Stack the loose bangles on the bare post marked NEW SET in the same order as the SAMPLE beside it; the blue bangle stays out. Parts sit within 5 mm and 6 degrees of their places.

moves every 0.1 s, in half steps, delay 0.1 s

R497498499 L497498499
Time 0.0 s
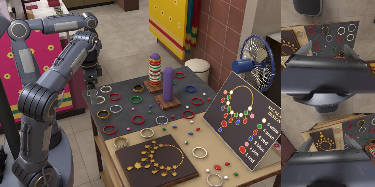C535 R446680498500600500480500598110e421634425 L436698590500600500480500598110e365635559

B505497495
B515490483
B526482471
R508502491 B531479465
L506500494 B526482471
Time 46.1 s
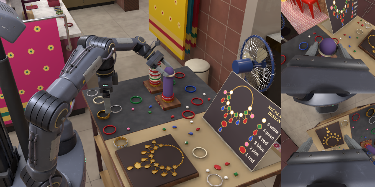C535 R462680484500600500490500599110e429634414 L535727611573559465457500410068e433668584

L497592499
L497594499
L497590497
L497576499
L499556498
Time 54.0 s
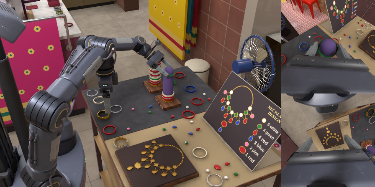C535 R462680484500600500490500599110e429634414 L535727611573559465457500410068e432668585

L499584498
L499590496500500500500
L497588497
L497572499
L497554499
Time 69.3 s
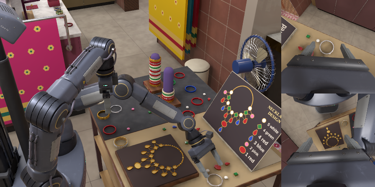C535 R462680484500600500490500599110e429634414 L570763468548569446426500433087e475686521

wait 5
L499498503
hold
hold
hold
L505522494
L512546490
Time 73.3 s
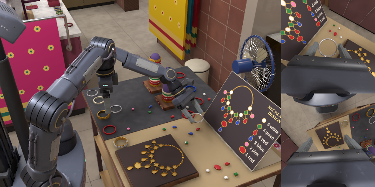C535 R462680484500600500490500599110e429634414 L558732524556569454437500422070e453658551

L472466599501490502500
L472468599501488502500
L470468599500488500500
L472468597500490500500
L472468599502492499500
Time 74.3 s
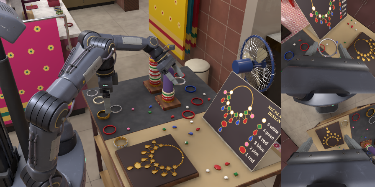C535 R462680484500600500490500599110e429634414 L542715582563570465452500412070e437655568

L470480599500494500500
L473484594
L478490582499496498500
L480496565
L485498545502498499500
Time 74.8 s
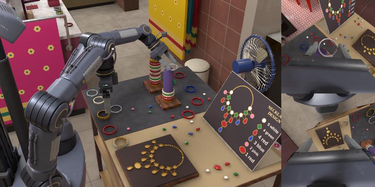C535 R462680484500600500490500599110e429634414 L536711605564569467456499410070e438661575

L492500521
hold
hold
hold
hold
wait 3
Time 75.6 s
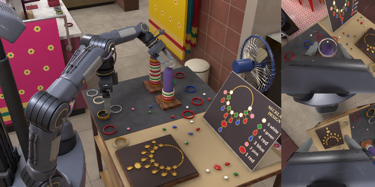C535 R462680484500600500490500599110e429634414 L535711611565570469456500410070e438664578

hold
L499496496
L498496494
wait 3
L497516499
L497536499
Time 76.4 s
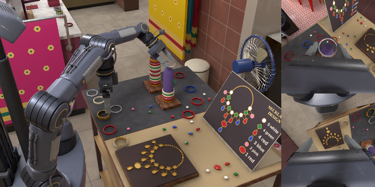C535 R462680484500600500490500599110e429634414 L535711611565570469456500410070e438664577

L497546497
L497548497
L497550497
L497558499
L497572499
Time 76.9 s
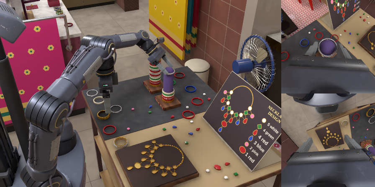C535 R462680484500600500490500599110e429634414 L534724611565569468456500410070e439666579

L497586499
L499590496
L497584499
L497562499
L497542497500500500517
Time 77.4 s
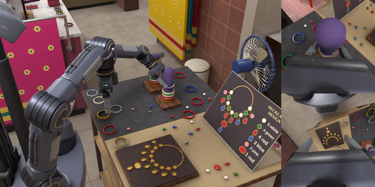C535 R462680484500600500490500599110e429634414 L534746611565570468456500410070e441674583

L497520497
hold
L499498498
hold
hold
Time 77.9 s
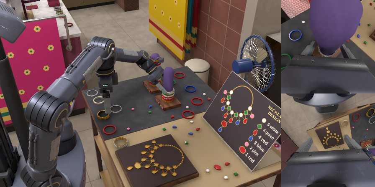C535 R462680484500600500490500599110e429634414 L534752611565569468456500410087e442677585

hold
hold
L483480505
L464462513502500499500
L443450513
L430452505500504500500
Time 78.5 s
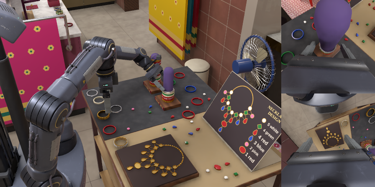C535 R462680484500600500490500599110e429634414 L529747613565570469456500410087e439673585

L419470481500506500500
L412494454500510500500
L411508436500512500500
L411514431500514500500
L413516431500518500500e451470490
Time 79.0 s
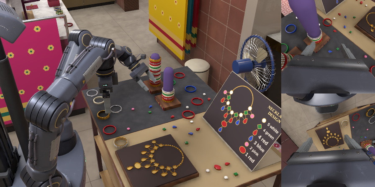C535 R462680484500600500490500599110e429634414 L507744604563569464450501413087e425659582

L414518433500520500500
L416516432498522501500
L415516428498524501500
L413518429500526500500
L413518431500524500500
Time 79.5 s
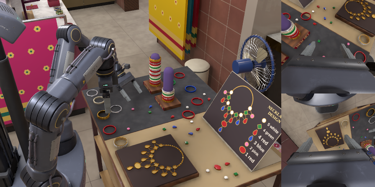C535 R462680484500600500490500599110e429634414 L484749586555569453434501425087e413651578

L411518429501522502500
L413520431499522503500
L416520432498518501500
L416524432500516500500
L423526436500512500500
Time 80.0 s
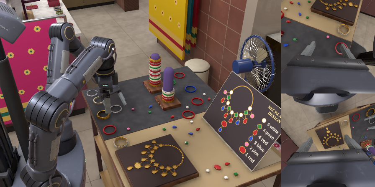C535 R462680484500600500490500599110e429634414 L461755568545569444422501438087e406647574

L438530444500510500500
L459532456
L476532470501504502500
L489520485
hold
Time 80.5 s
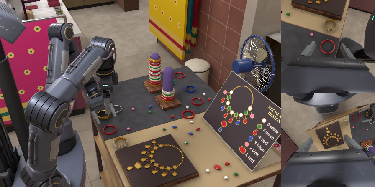C535 R462680484500600500490500599110e429634414 L449763556541569441418501443087e405648575

hold
hold
L499498498
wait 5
L500500500
hold
hold
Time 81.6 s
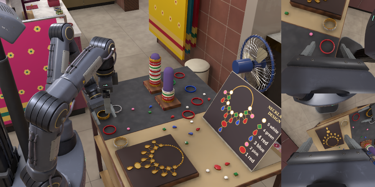C535 R462680484500600500490500599110e429634414 L450763556541569441418500443087e405648576

L497498499
L499502496
L505522490500502500500
L511542482
L511552482
L508548485500500500479
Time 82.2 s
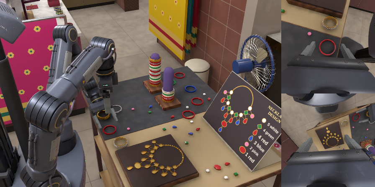C535 R462680484500600500490500599110e429634414 L451770554540569440417500444087e408652580

L504530492
L499514496
hold
hold
L499498498
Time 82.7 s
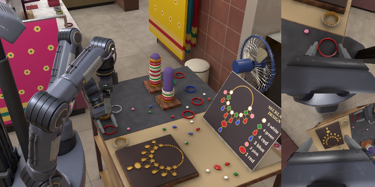C535 R462680484500600500490500599110e429634414 L452776552540569440417500444068e411659586

Le493502504
hold
hold
L497496499
L497490499
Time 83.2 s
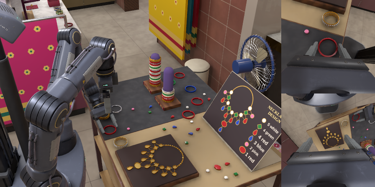C535 R462680484500600500490500599110e429634414 L452776553540569440417500444068e410659587

L499470498
L502446499500498500500
L510420505500494500500
L519404513500488500500
L532400521500482500500
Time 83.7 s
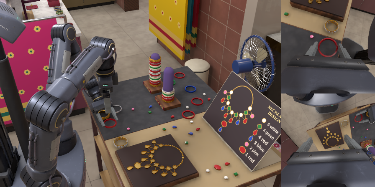C535 R462680484500600500490500599110e429634414 L454762554542570442419500441068e407650578

L546402532499476498500
L556406539499470498500
L562412544500466500500
L567418548500466500500
L572422551499466498500
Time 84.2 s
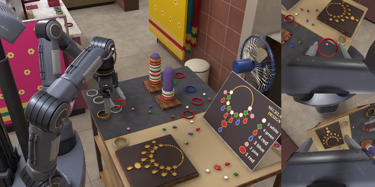C535 R462680484500600500490500599110e429634414 L468737564555570455437500422068e397637559

L575428552499470498500
L576432554499478498500
L579438557499484498500
L581444558500488500500
L582450556
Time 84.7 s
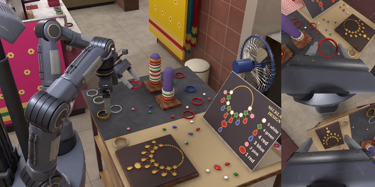C535 R462680484500600500490500599110e429634414 L489720579564569467455499411068e397637558

L583456558
L586462561
L586468561
L589476562
L589484562
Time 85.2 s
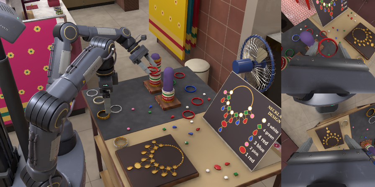C535 R462680484500600500490500599110e429634414 L513710596564570468456499410068e412645570

L583496558e574566544
L575504552
L557508543
L542508529
L521506512
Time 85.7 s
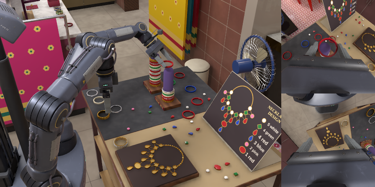C535 R462680484500600500490500599110e429634414 L533710610564570468456499410068e432662580

L503500503
L497496499
hold
hold
hold
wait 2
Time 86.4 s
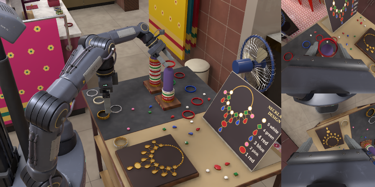C535 R462680484500600500490500599110e429634414 L535711611565570468456500410068e435665581

hold
hold
L497496499
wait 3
L497516497
L497536497
L499546498
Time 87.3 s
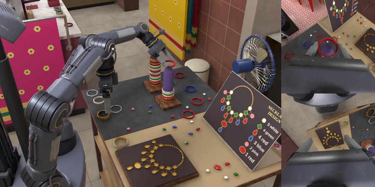C535 R462680484500600500490500599110e429634414 L534712611565570468456500410068e435665581

L499546498
L499548496
L497552497
L497568497
L497582499
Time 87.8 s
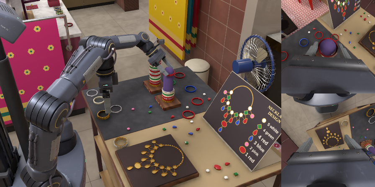C535 R462680484500600500490500599110e429634414 L535726611565569468456500410068e435668584

L499586498
L497582499
L497562497
L497540497501500497519
L497518499
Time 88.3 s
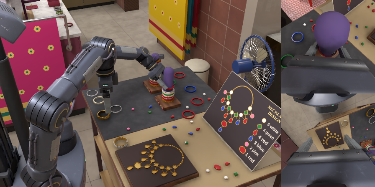C535 R462680484500600500490500599110e429634414 L535748611564569468456500410068e437677588

hold
hold
hold
hold
L483480505
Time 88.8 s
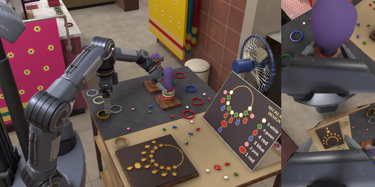C535 R462680484500600500490500599110e429634414 L534751611565569469456500410087e437678589

L464462511499500503500
L442450508498502501500
L427452494500506500500
L424472459500512500500
L428498424500516500500
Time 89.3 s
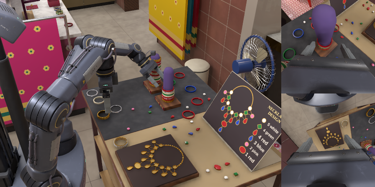C535 R462680484500600500490500599110e429634414 L521741612564569467454500411087e429669588

L429514407500522500500
L430516403500528500500
L432518402500532500500
L434518401501536502500e475482493
L437518405501538502500
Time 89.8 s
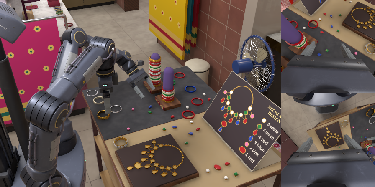C535 R462680484500600500490500599110e429634414 L503745587555569453434500425087e417658583

L437518406498538501500
L438518408498538501500
L438518408501540502500
L437520405501538502500
L437520406500534500500
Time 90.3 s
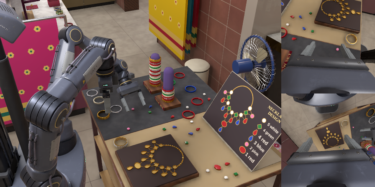C535 R462680484500600500490500599110e429634414 L486751562534570437412500452087e414654581

L434522403500532500500
L435524405500526500500
L444526415500520500500
L451530423500516500500
L468532443500512500500
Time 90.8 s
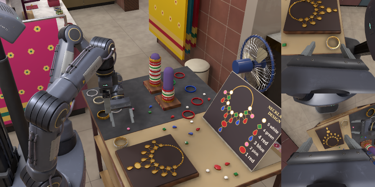C535 R462680484500600500490500599110e429634414 L470758538518570431403500475087e414653580

L480530462500508500500
L490518482
L496506493
hold
hold
hold
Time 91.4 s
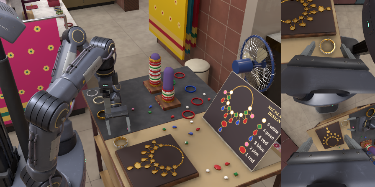C535 R462680484500600500490500599110e429634414 L467763531515570430402500480087e417656582

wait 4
L499500498
hold
hold
hold
L501522489e514524517
L504546478e530544528
L503554476e537552530
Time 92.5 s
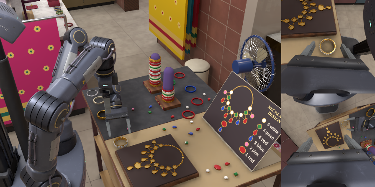C535 R462680484500600500490500599110e429634414 L467767530515570430402500480087e419658583

L503548482500500500479e532546523
L500532492e519530515
L499514496e509516508
Le503504501
hold
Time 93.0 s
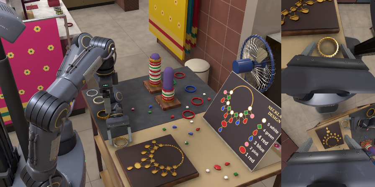C535 R462680484500600500490500599110e429634414 L468776527515569429402500480080e425668589

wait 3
L499498498500500500496
hold
L497492499
L497470499
L497444499
L499418498
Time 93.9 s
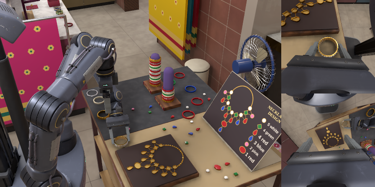C535 R462680484500600500490500599110e429634414 L468773527515569430402500480069e424665587

L499400496
L497392497
L497388499
L499386498
L499384498
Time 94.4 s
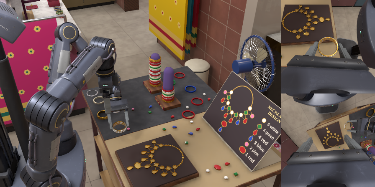C535 R462680484500600500490500599110e429634414 L468747527515570430402500479069e410646572

L499386496
L499386496
L499392498
L499404498
L499420498
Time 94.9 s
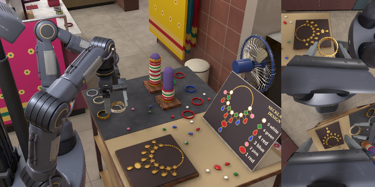C535 R462680484500600500490500599110e429634414 L468718527515570430402500479069e394635555

L497442499
L497470499
hold
hold
hold
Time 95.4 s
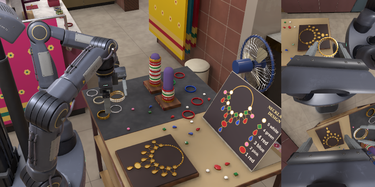C535 R462680484500600500490500599110e429634414 L468705527514570430402500480069e389634550

hold
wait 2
B499501499
B497502497
B494505493
B490508490
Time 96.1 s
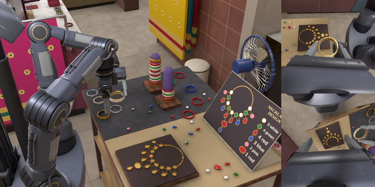C535 R462681484500600500490500600110e428634414 L467705527514569429402500480069e389634550

B487511486
B483514482
B480517479
B477519476
L498498501 B474522472
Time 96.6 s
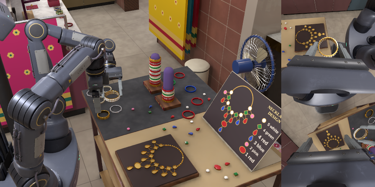C535 R453680485500600500497500600110e417634417 L461705528510570429401500486069e385634556

B471525469
B468527467
B465530463
B463532460
B461534458
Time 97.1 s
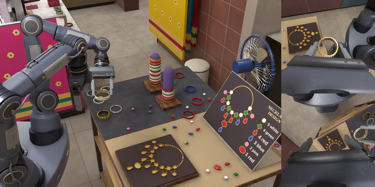C535 R436680490500600500509500600110e393634427 L449705531501570428400500499069e378634568

B458537454
B456539452
B453541450
B453542449
B451543447
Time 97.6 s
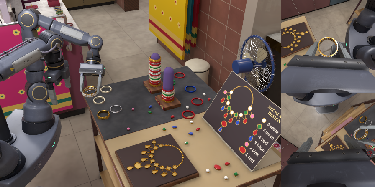C535 R413680500500600500527500596110e360634445 L434705539488570429401500517069e370634587

B449545445
B448547443
B447548442
B446548442
B444550439
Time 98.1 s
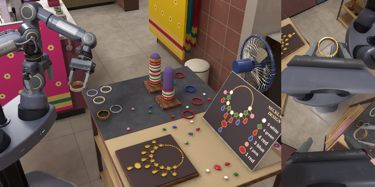C535 R389680518500600500546500589110e327634474 L418705550473570433407500537069e365634611

B445550440
B444550439
B444551438
B444551438
B445549440
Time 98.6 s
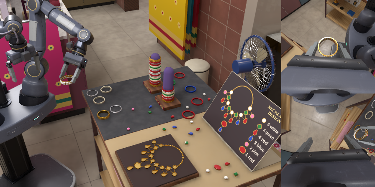C535 R368680542500600500566500575110e297634514 L403705567458570441418500558069e366634638

B443550439
B443551439
B444550440
B446549441
B447548442
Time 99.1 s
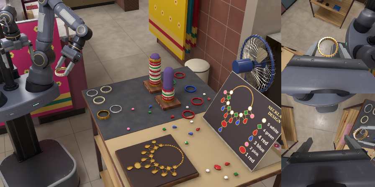C535 R353680570500600500581500559110e277634559 L393705587446569452433500574069e373634664

B448547443
B450545445
B452542448
B452542448
B455540451
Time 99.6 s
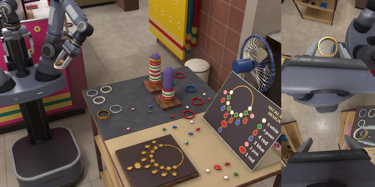C535 R345680597500600500591500541110e269634603 L388705606438570464450500587069e384634686

B457538453
B460535457
B461534459
B464531462
B467529464
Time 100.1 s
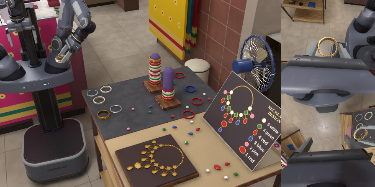C535 R343680621500600500597500525110e269634640 L386705622432569475465500594069e397634702

B470526467
B472523470
B475521474
B478518478
B482515481
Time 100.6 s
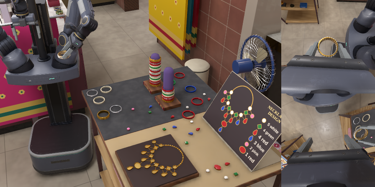C535 R344680637500600500599500514110e272634666 L387705633430569483476500597069e407634712

B485513483
B488510487
B491507491
B495504495
B498503498
